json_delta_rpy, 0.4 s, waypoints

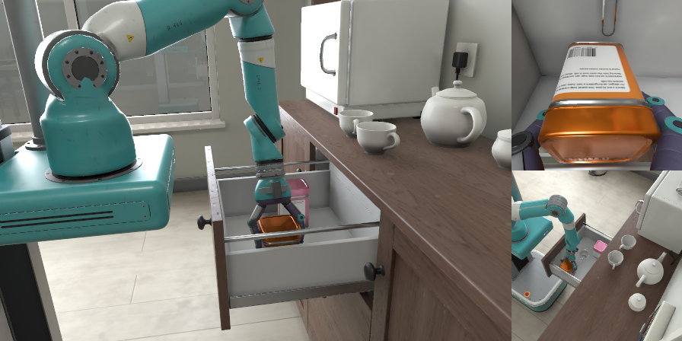R 371 58 102, 3 -37 -93, 100 9 0, 69, tips 0 -41 123, 10 43 124, -10 42 124. Camera 233 -644 514, 13 93 -34, 99 -15 -3

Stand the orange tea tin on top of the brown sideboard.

{"arm": {"position": {"x": 24.9, "y": 9.5, "z": 154.4}, "rotation": {"roll": 0.0, "pitch": 0.2, "yaw": 24.9}, "grip": 0.52, "thumb": {"thumb_x": 0.0, "thumb_y": 13.0, "thumb_z": -0.7}, "index": {"index_x": 0.0, "index_y": -9.7, "index_z": 0.2}, "middle": {"middle_x": 0.0, "middle_y": -7.8, "middle_z": 0.0}}}
